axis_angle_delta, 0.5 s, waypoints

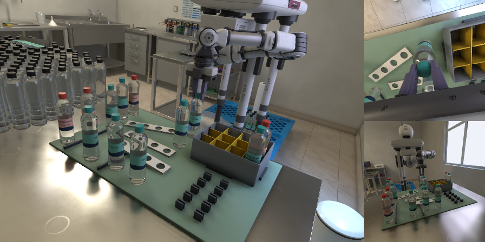R 477 140 203, 0 0 -100, -19 98 0, 25. Base. Camera 1187 700 513, -67 -60 -43, -70 71 11

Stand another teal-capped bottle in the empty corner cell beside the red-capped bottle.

position: 0.0 1.6 9.4; rotation: 0.65 -0.76 0.01 0.2; gripper: 0.0
